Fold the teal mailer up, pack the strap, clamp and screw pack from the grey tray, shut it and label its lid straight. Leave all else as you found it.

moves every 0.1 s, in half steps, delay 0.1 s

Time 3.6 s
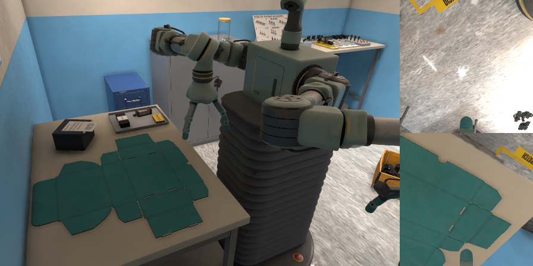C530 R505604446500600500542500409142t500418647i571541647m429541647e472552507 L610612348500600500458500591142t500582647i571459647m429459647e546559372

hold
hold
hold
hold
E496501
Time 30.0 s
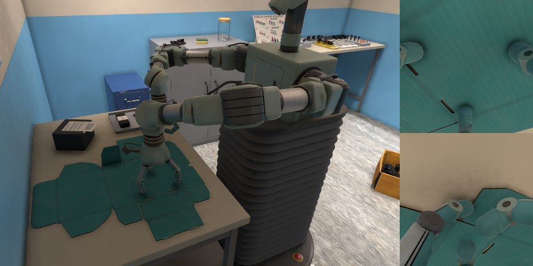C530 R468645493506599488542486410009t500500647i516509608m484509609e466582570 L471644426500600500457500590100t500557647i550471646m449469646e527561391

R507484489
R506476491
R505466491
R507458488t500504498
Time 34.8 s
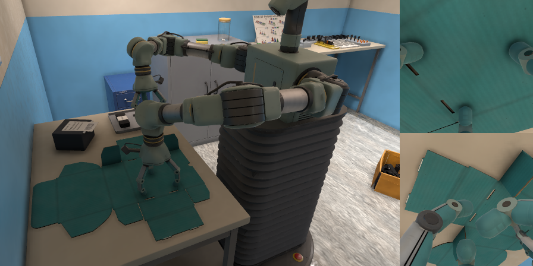C530 R453619495510598480541478412009t500500646i516509608m484509609e467569573 L471644426500600500457500590100t500557647i550471646m449469646e527561391

R404584532509500505500
R427600518509500505500
R450608509509500506500
R472590503
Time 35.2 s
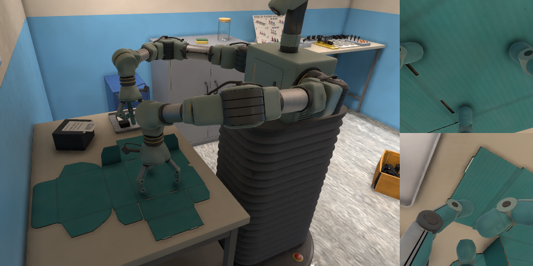C530 R437632501508599485542483411009t500500646i516509608m484509609e467573572 L471644426500600500457500590100t500557647i550471646m449469646e527561391

R489556501
R498522499501500502500
hold
hold
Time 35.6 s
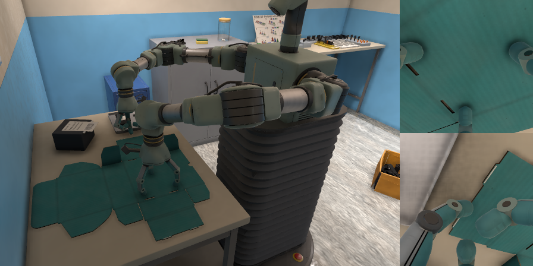C530 R434642501506599487542485411009t500500646i516509608m484509609e466579570 L470644426500600500457500590100t500557647i550471646m449469646e527561391

hold
R503510495
R505520491
R509520484e496506484
R510510480
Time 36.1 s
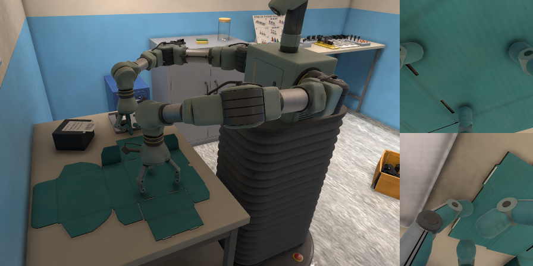C530 R435643501506599487542486411009t500500646i516509608m484509609e466580570 L471644426500600500457500590100t500557647i550471646m449469646e527561391

R509492482502502501500
R508482488
R506472491t500502500
R506462491t500504499
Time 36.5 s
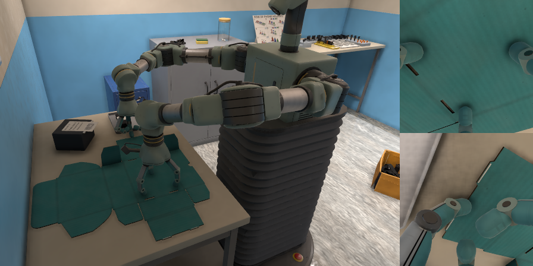C530 R436644499505599488542487410011t500497648i516509608m484509609e465579568 L470644426500600500457500590100t500557647i550471646m449469646e527561391

R510454486t500505498
R512448480t500506497
R516448471
R520446464t500508496
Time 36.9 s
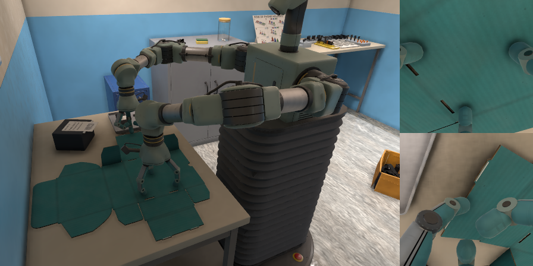C530 R436638498505599488541487410012t500495649i516509608m484509609e465575567 L470644426500600500457500590100t500557647i550471646m449469646e527561391

R525452453t500509495
R525458453499498498500t500510494
R512478480497498497500t500511494
R496498515495498497500t500510494
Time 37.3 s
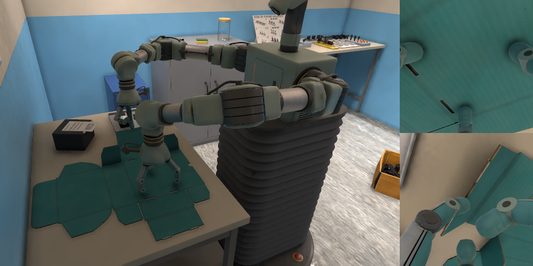C530 R439630492505599488541487410011t500497648i516509608m484509609e464571563 L470644426500600500457500590100t500557647i550471646m449468646e527561391

R478512550495500497500t500505497
R470518564495500497500t500497502
R474550557493500496500t500494504
R483582541491500495500
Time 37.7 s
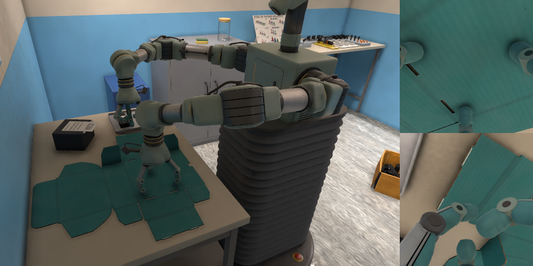C530 R437630497507599486542484411013t500505643i516509608m484509609e465572568 L471644426500600500457500590100t500558647i550471646m449469646e527561391

R493586519
R502566499494500498500
R510534480485500494500
R518508465474500489500
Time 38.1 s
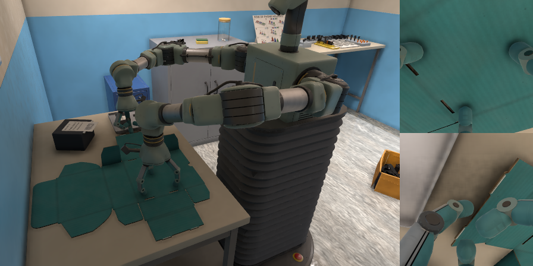C530 R435643502509598481542479411009t500500647i516509608m484509609e467580572 L471644426500600500457500590100t500557647i550471646m449469646e527561391

R519462460474500489500
R520420458
R522402456
R523408454
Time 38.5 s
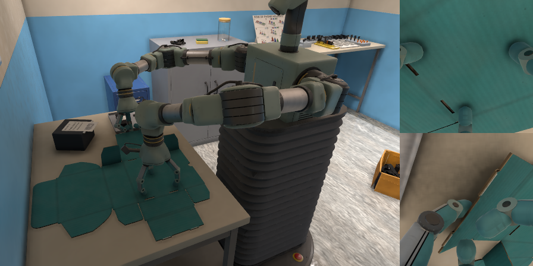C530 R437640496514594470540466415009t500500647i516509608m484509609e467582573 L470644426500600500457500590100t500557646i550471646m449469646e527561391

R522424456
R522430456t500501499
R526438451
R528446443t500502499
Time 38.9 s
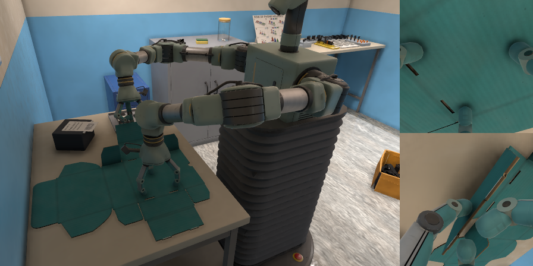C530 R440628490514594469540466415010t500499647i516509608m484509609e466576569 L470644426500600500457500590100t500557647i550471646m449469646e527561391

R529452437
R533458432t500503499
R542464412
R552472392t500502498
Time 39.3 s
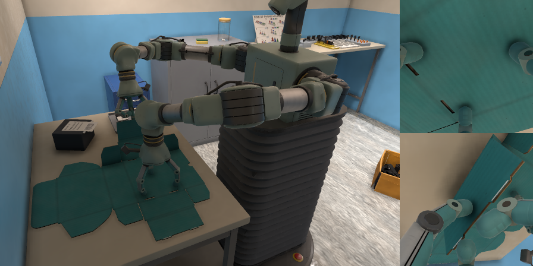C530 R445618480514594469540466415010t500499647i516509608m484509609e464572562 L470644426500600500457500590100t500557647i550471646m449469646e527561391

R556488383
R552504392t500501499
R538512419
R526508451502502501500
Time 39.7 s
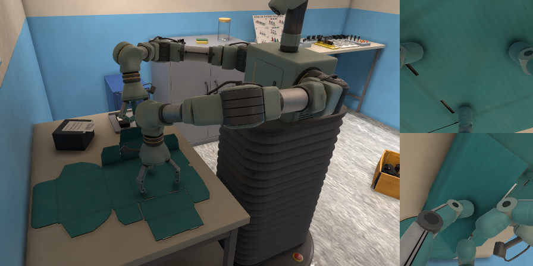C530 R453615462514594470540466415009t500501646i516509608m484509609e462570547 L471644426500600500457500590100t500557647i550471646m449469646e527561391

R509478484507502504500
R497444510516500509500
R485416531527500514500t500500501
R483410541533500515500
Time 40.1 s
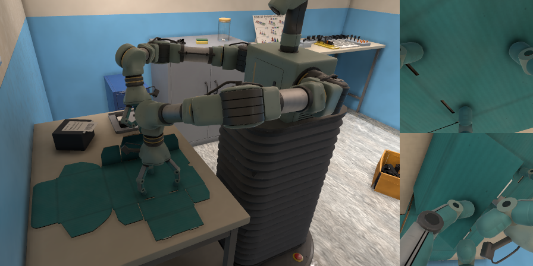C530 R456614457513595473540470414010t500501646i516509608m484509609e462568541 L471644426500600500457500590100t500557647i550471646m449469646e527561391

R484432535526500511500
Rt500499500
R498488508506500502500
hold
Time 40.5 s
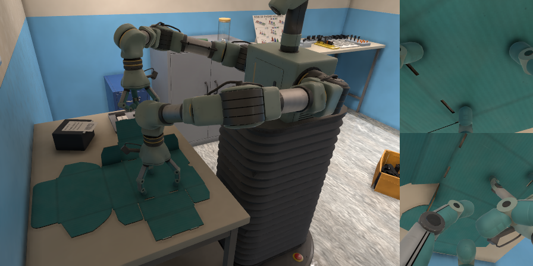C530 R453602463506599487542486410010t500501647i516509608m484509609e464554538 L471644426500600500457500590100t500558647i550471646m449469646e527561391

hold
hold
hold
R502500501
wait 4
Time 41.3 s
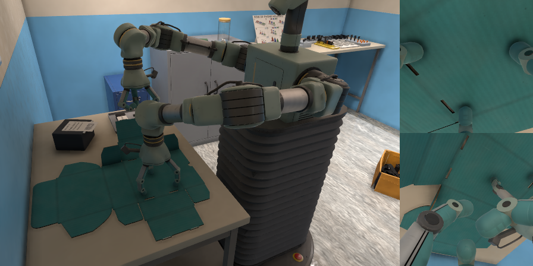C530 R453602463506599488542486410009t500500647i516509608m484509609e465554538 L471644426500600500457500590100t500558647i550471646m449469646e527561391

Rt500488504i503502511m497502510
Rt500463509i517510531m483510531
Rt500442506i540523538m460523538
Rt500438497i548528525m452528525
Ri534520508m466520508
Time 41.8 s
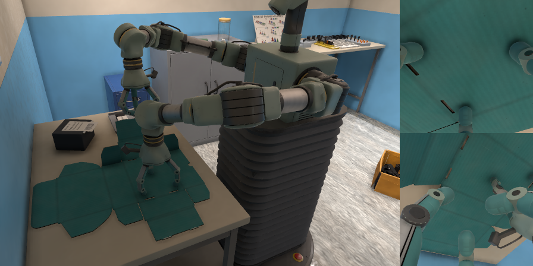C530 R453602463506599488542486410059t500465655i533519639m467519639e465554538 L471644426500600500457500590100t500558647i550471646m449469646e527561391

Rt500475492i519511498m481511498
hold
Ri504502499m496502499
Rt500504500i496498500m503498500 L504512499500498500500
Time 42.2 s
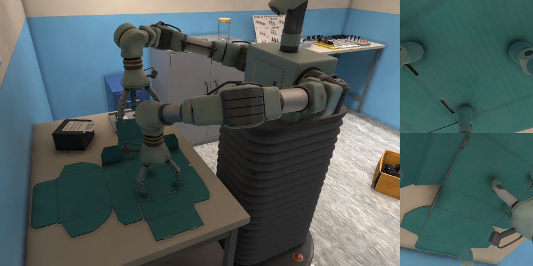C530 R453602463506599488542486410142t500420647i569540647m430540647e465554538 L471644426500600500457500590100t500558647i550471646m449469646e527561391

Rt500515500i489494500m511494500 L503488497500484500500
Rt500513500i490494500 L502460492500466500500
Rt500509500i490494500m509495500 L500442485502442501500
R505498497499494502500t500505500i490494500m509494500 L499434481501422502500t500501500i501499500m499500500
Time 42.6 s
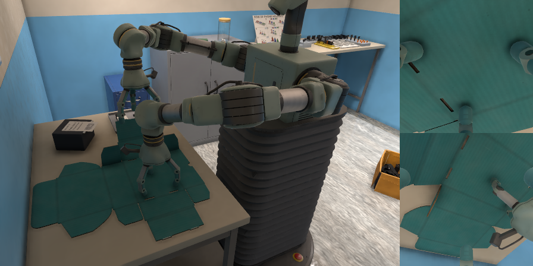C530 R453602463506599488542486410123t500431647i561535647m439535647e465554538 L471644425501600499451501587101t500559647i550471646m449470647e527560391

R517510476501470504500i490494500m510494500 L500444475499410502500
R528526450504440507500t500504500i492495500m509494500 L498454470500404500500
R536542429508416510500t500506500i496498500m504498500 L495460464500404500500
R538548421508406510500t500508500i498499500m503498500 L494466459500404500500
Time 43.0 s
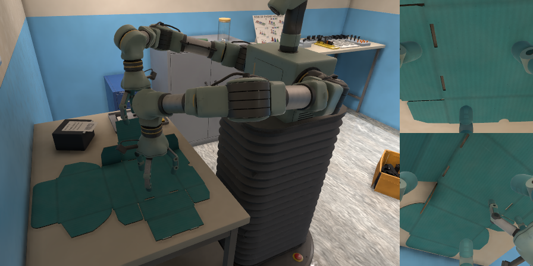C530 R454604460506599489553487416103t500437647i550529647m450529647e465554535 L470634422500600500417500556102t500560647i551471646m449470647e530555389

R537552423508404510500t500499500i495497500m505498500 L495470455500404500500
R535558431508404510500t500509500i482489498m518490498 L495472455500404500500
R526572449505408512500t500503500i500499500m500500499 L496476453500404500500
R520588466506416510500i505503500m496502500 L494480453500404500500
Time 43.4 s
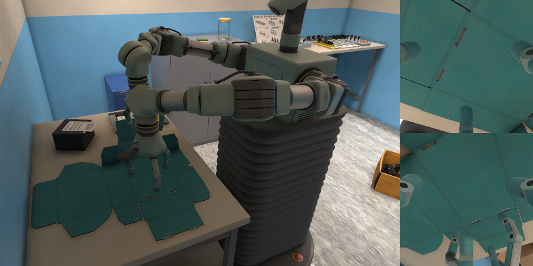C530 R460612448504600497589495455088t500442647i542524646m457525647e467555520 L469629414500600500400500505102t500560647i551470646m449470647e532554387

R510608484502442507500 L495484451501404498500
R505620495m496502500 L493486450502404499500
R504622501499490502500 L495488451505404497500
R503614503 L495488451507404498500
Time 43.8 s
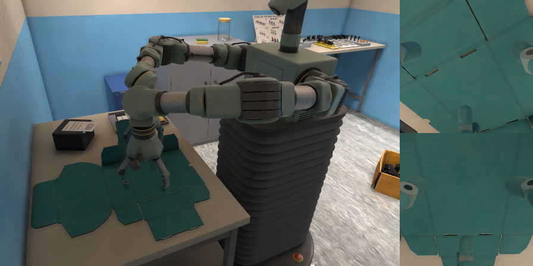C530 R462629443501600500600499491091t500445647i547527647m454526647e468563513 L468627406500600501412501452102t500560647i551470646m450470647e534554385

R501590502 L495490449509404496500
R501566502 L496492447509404496500
R501536502 L495496449509404496500
L495500449509404496500
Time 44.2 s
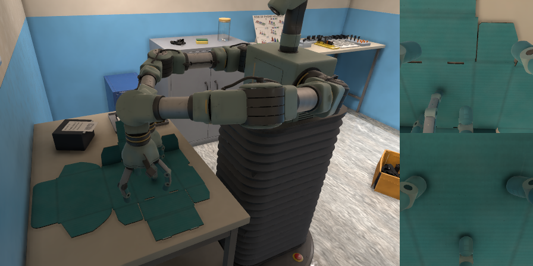C530 R462644443500600500600500492093t500445647i548527646m453527646e467573512 L466625398500600506450505414102t500560647i551470646m449470647e535556382

Rt500500499m499500501 L493506448509404496500
L493512450507404496500
Ri499500502 L495522457507406496500
Rt500501500i498500502 L496528468507410498500
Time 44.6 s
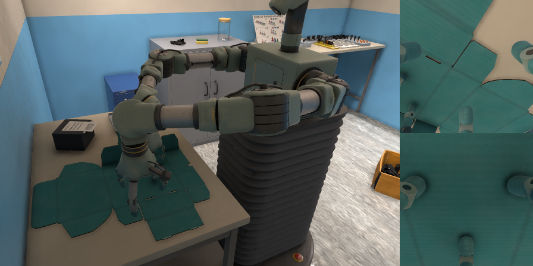C530 R462645443500600500600500492093t500445646i548527645m453527646e468573512 L465626389498599511502511401102t500560647i551470646m449470647e537559380

R501522504 L499524481504434499500
L498514491
Rt500501501i498500502m498501502
Ri497500502 L499500502500498500500
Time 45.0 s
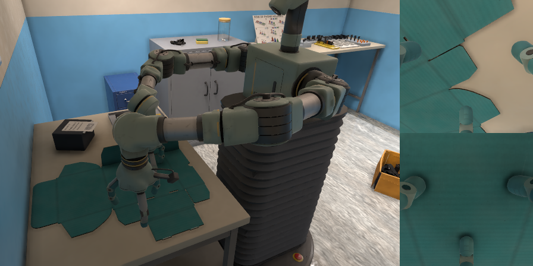C530 R462645443501600500600499492093t500445646i548527646m454527646e468573512 L465630385494599512542514410102t500560647i551470646m449470647e538563378

hold
Ri497500502m497501501
Rm497501501
Rt500501500
L499500502
Rm496501501
Ri496500502
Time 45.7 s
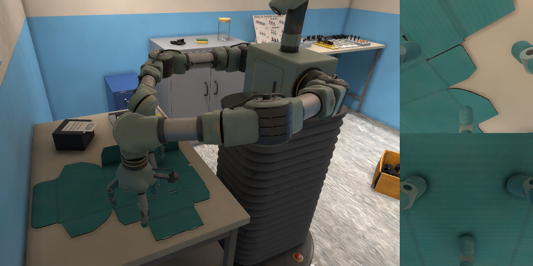C530 R462644443501600500600499492093t500445647i548528647m454527647e468573512 L465630385494599512543514411102t500560647i551470646m449470647e538563378

hold
L499498502
Rm496501501
Ri496500501m495501501
Lt500495502i499501502m501501501
Lt500474506i490504506m508505505
Lt500450504i479509509m523514509
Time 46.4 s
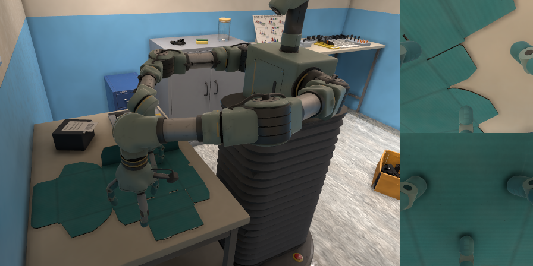C530 R462644443501600500600499492093t500446647i548528647m453527647e468573512 L464630385494599512543514411100t500556648i551471647m449470647e538563378

Lt500433493i466515507m532519508
Rm495501500 Lt500434479i470514504m528517504
Ri496499501 Lt500456479m518511500
Lt500480487i491504499m509506499
